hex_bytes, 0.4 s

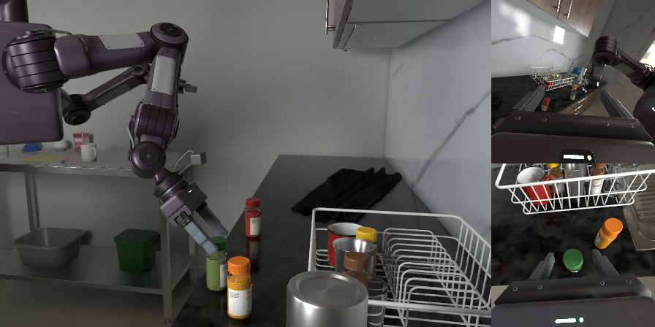R -59 300 766, 65 75 -12, -18 0 -98, 74. L -219 -5 1307, 46 7 -88, -85 -24 -47, 110. Camera 404, 0 19 98, 100 0 0

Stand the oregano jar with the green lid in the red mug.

8087FB804800800800B068008007FF800800800000
